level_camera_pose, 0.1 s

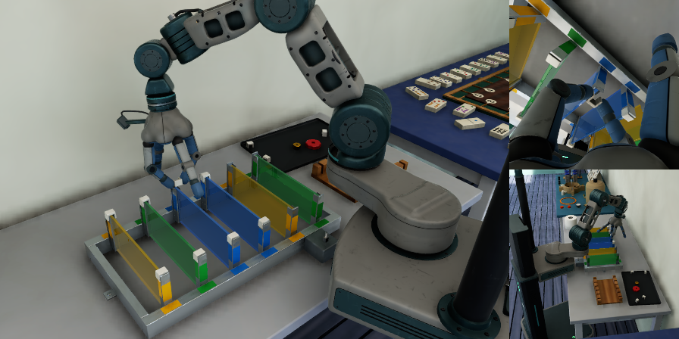R -159 566 843, 13 97 -20, 83 1 56, 13, tips 0 -15 157, 108 0 151, 0 17 157, -109 0 150. Base. Camera 692, 1 54 84, 100 -2 0
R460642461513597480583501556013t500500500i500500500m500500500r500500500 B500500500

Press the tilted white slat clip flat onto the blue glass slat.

R460642461518595473583500556001t500511494i495500502m500483491r501500500
